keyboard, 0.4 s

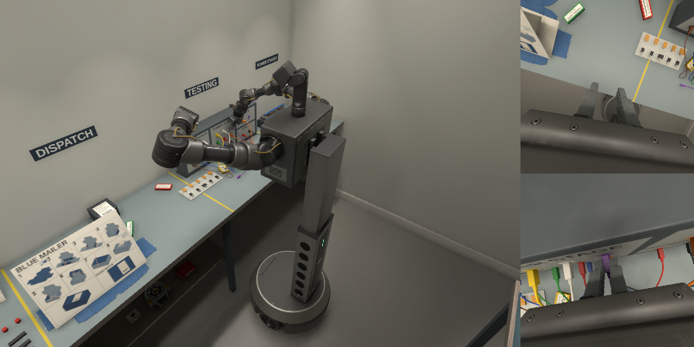R -205 1027 1862, -38 88 30, 62 0 79, 11. L -377 816 1110, -24 96 16, 55 0 84, 30. Base. Camera 1231, 0 61 79, 100 0 0

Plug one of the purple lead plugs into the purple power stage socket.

R> d9 s6 k1 l1 x11 B 0 0 0.1
